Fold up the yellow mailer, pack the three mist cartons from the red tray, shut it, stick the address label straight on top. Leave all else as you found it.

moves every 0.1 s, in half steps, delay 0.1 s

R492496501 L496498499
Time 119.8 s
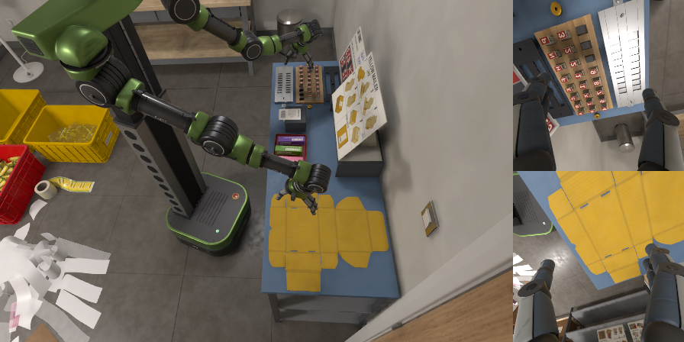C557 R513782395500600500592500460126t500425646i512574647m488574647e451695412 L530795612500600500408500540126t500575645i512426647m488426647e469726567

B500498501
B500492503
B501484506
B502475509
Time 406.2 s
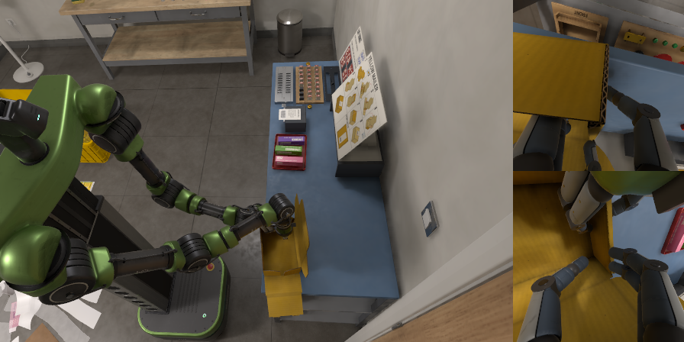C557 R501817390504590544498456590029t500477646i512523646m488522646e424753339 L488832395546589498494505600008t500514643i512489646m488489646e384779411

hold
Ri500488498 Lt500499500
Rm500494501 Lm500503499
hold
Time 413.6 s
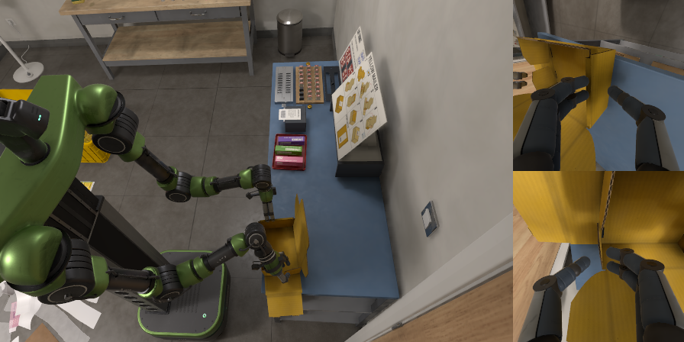C557 R500812341539592506483501598023t500479645i512519646m488519646e397774320 L485818400509584446499554584027t500522645i512478647m488479647e396777416

hold
hold
hold
R503514503500502500500
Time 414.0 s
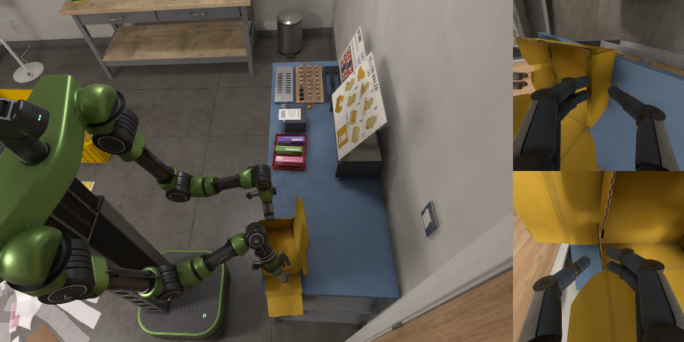C557 R500812341539592506483501598023t500479645i512519646m488519646e398774320 L485818400509584446499554584026t500522645i512479646m488480646e396777416

R509526504500504500500 Li500511498
R515538506500506502500 Lm500502499
R517538506500506502500 Lm500502500
R515534506
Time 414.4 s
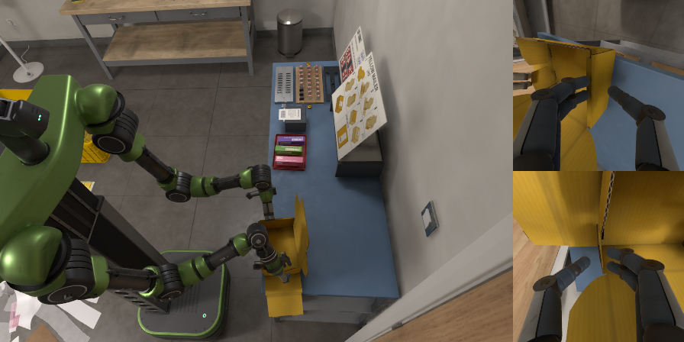C557 R501815341538592505484501599023t500479645i512519646m488519646e399773321 L485818400509584446499554584026t500522645i512479646m488480646e396777416

R512528503
R508526502 Li500511498m500502500
R506524499
R506516501
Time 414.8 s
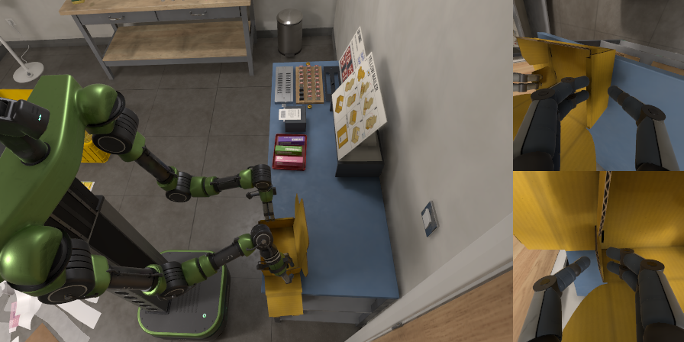C557 R504821342538592505486501599023t500479645i512519646m488519646e401772322 L485818400509584446499554584027t500522645i512478646m488479646e396777416

hold
Lm500502500
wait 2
Rt500505500i500496500m500495500 Li500511498
hold
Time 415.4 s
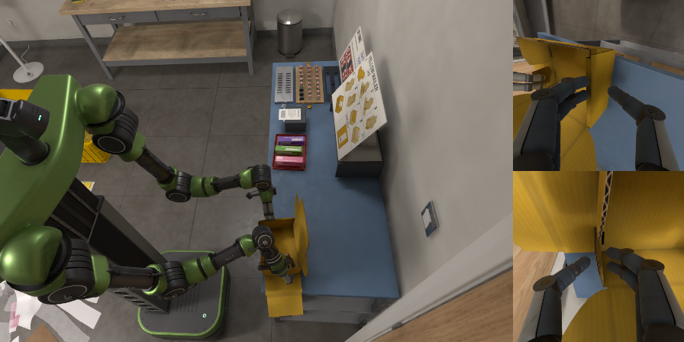C557 R504823342538592505486501599023t500479645i512519646m488519646e402772322 L485818400509584446498554584027t500522645i512478646m488479647e396777416

Rt500505500i500495500m500495500 Lm500501500
R498500500t500505500i500495500m500495500
Rt500505500i500495500m500495500
Rt500505500i500495500m500495500
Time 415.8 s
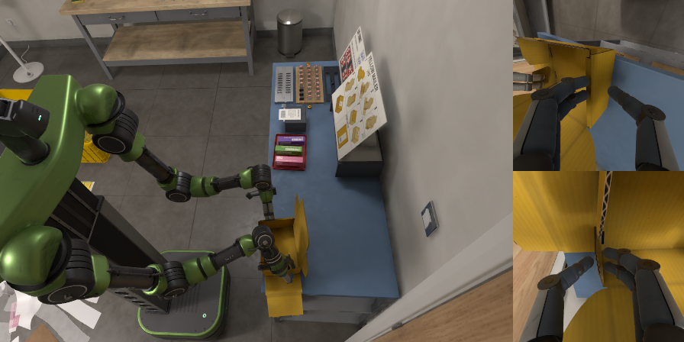C557 R504823342538592505486501599012t500485645i512514646m488514647e402772322 L485818400509584446498554584027t500522645i512478647m488479647e396777416

Rt500505500i500495500m500495500
Rt500505500i500495500m500495500
Rt500501500i500495500m500499500
Rt500501499i500498500m500498499
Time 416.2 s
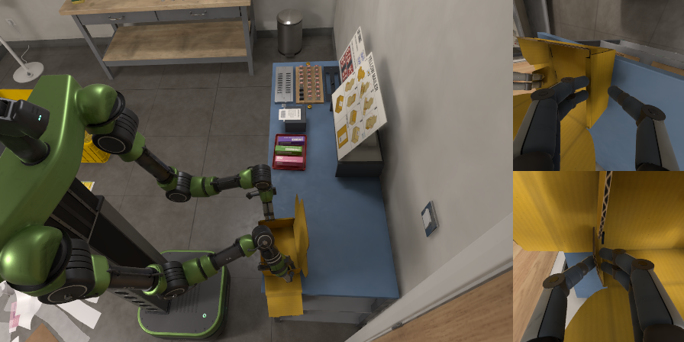C557 R504823342538592505486501599002t500490646i512509647m488509647e402772322 L485818400509584446498554584027t500522645i512478647m488478647e396777416

Rt500511495i500493497m500490496
Rt500521489i500486493m500483492 Lm500502500
Rt500527483i500481489m500477488
R500500500500502500500i500481489
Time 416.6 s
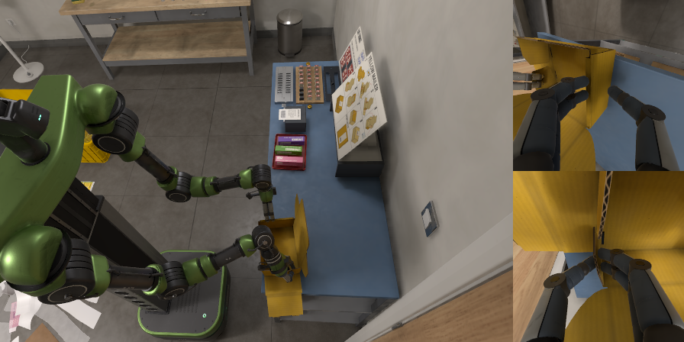C557 R504823342538592505486501599000t500492645i512507646m488508647e402772322 L485818400509584446498554584027t500522645i512478647m488478647e396777416

Ri500480489
Rt500524485 Li500512498
hold
R500498500500500500500
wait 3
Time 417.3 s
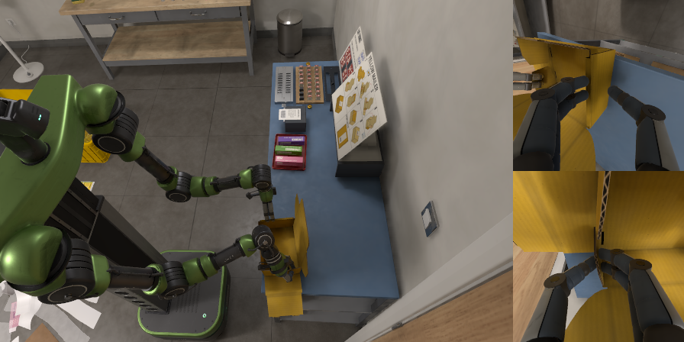C557 R504823342538592505487500599000t500493644i512506646m488508647e402772322 L485818400509584446498554584027t500522645i512478647m488478647e396777416

hold
L498510500
R498502500500500498500 L499506498i500513497
R496502499501500494500
R494504499500500492500 L499506498
R494504499500500492500
R494504499500500492500
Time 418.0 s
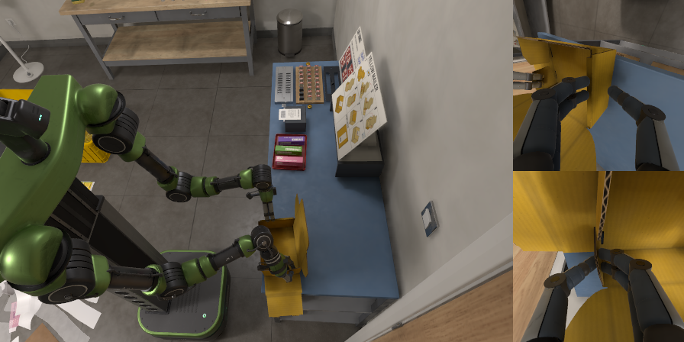C557 R504823342540591505486500599000t500493644i512506646m488508647e401772321 L486818400509584447498554584026t500522645i512479646m488479647e396777416

R494504501500500492500 Li500510498
L498508501
L497510503m500499500
R498502500 L497514503i500509498
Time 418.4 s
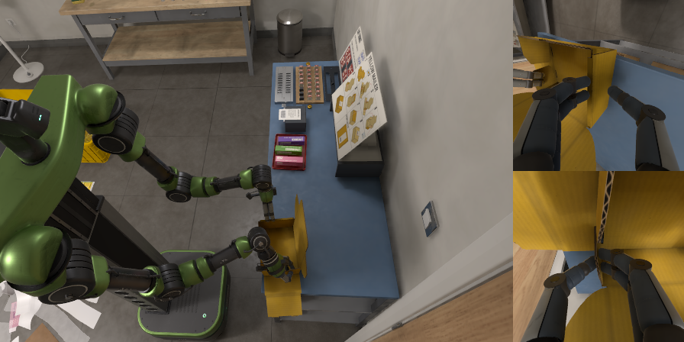C557 R503823342544590505487501599000t500493644i512506646m488507646e398773321 L486818400509584447498554584025t500522645i512480646m488480647e396777416

hold
L498516501i500509498
hold
L498514501
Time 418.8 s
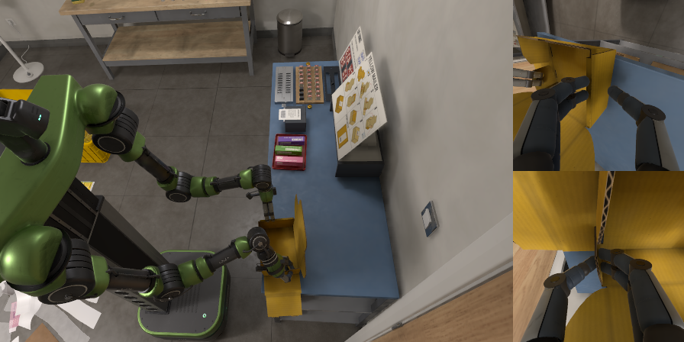C557 R503824342544590505486501599000t500493644i512506646m488507646e398773321 L486818400509584447498554584027t500522645i512478646m488478647e396777416

hold
hold
hold
hold
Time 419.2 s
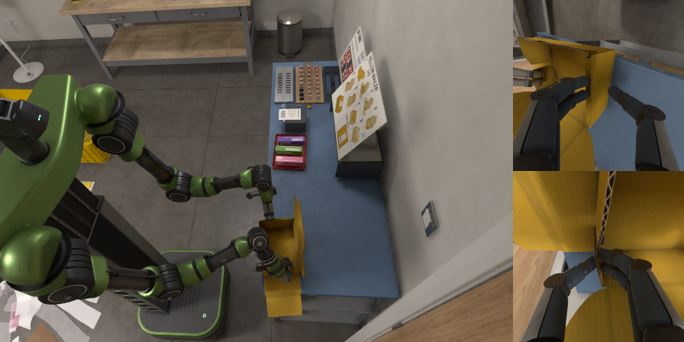C557 R503824342544590505486501599000t500493644i512506646m488507646e398773321 L486819400509584446498554584028t500522645i512478646m488478647e396777416

R498502500501500496500 Lm500502500
R498502500499500494500 L500512500502502500500
R498504500499500494500 Li500512498
R498504500499500494500t500524486m500477487
L498514501m500502500
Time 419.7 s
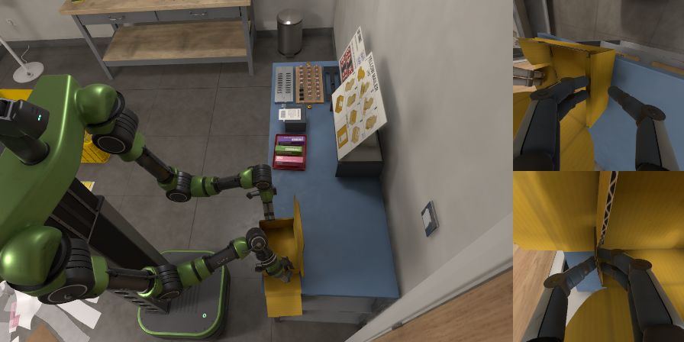C557 R503824342546588505486501599000t500493644i512506646m488507646e397774320 L486819400508584446499554584028t500522645i512478646m488478647e396777416

L498516501504500499500
hold
L498518501i500513498m500503500
hold
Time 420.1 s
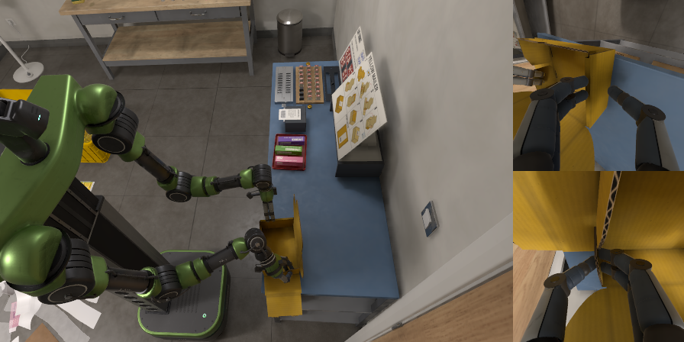C557 R503824342548588506486501599000t500493644i512506646m488507646e396774320 L486819400509584446500554584028t500522645i512477647m488478647e396777416

hold
L496518501i500514497
Lm500504499
Li500515497
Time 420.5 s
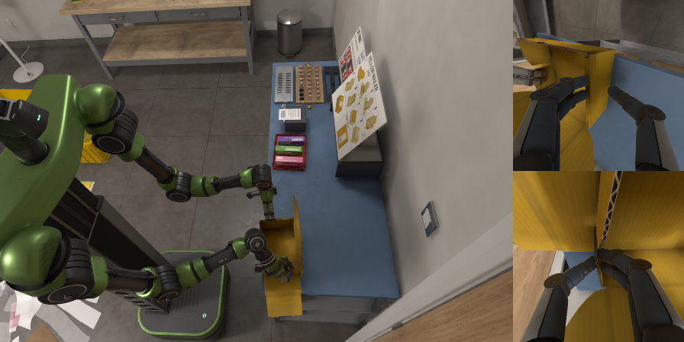C557 R503824342548588506486501599000t500493644i512506646m488507646e396774320 L486819401509584446500554584029t500522645i512476647m488477647e396777416

L496520499
L498524501i500516497m500505499
L498526501
L497530503504500501500
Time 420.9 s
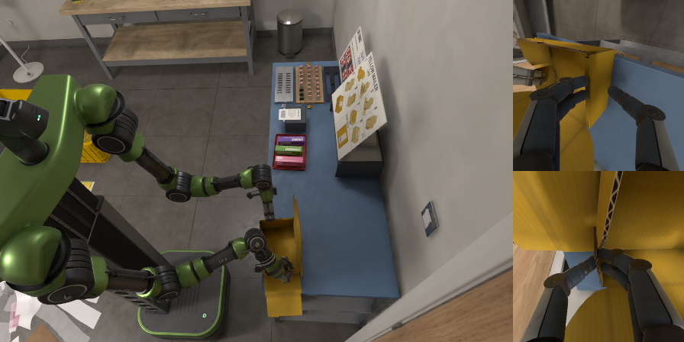C557 R503824342548588506486501599000t500493644i512506646m488507646e396774320 L486819400509584446500554584028t500522645i512476647m488477647e396777416

L497532503
L497534503i500518496m500506499
Li500520496m500507499
Lm500508499
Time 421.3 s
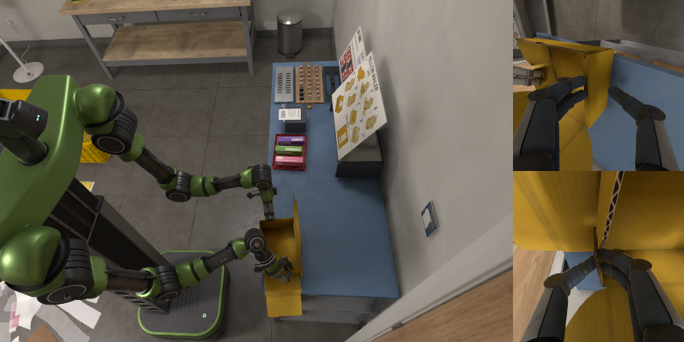C557 R503824342548588506486501599000t500493644i512506646m488507646e396774320 L486820401509583445501555584031t500522645i512473647m488475647e396777416

Li500524494m500511499
L500506502m500505499
Li500507497m500498500
Li500505498m500496501
